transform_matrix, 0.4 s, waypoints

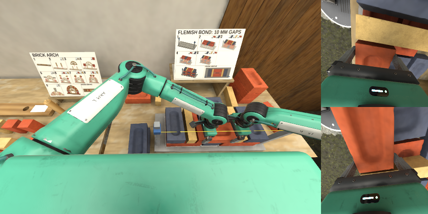R 347 -401 145, -1 0 -100, 100 0 -1, 105. L 346 -243 146, 0 0 -100, 100 1 0, 105. Base. Head -1 56. Camera 125 -5 739, 56 -1 -83, -1 -100 0
right matrix: -0.003 1.000 -0.007 0.347 1.000 0.003 -0.001 -0.401 -0.001 -0.007 -1.000 0.145; gripper: 0.105
left matrix: -0.005 1.000 0.002 0.346 1.000 0.005 0.000 -0.243 0.000 0.002 -1.000 0.146; gripper: 0.105
base: 0.000 0.000 0.000
head: -0.014 0.976

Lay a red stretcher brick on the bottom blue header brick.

right matrix: -0.017 1.000 -0.009 0.355 1.000 0.017 0.000 -0.399 0.000 -0.009 -1.000 0.180
left matrix: -0.014 1.000 0.005 0.353 1.000 0.014 0.001 -0.240 0.001 0.005 -1.000 0.180
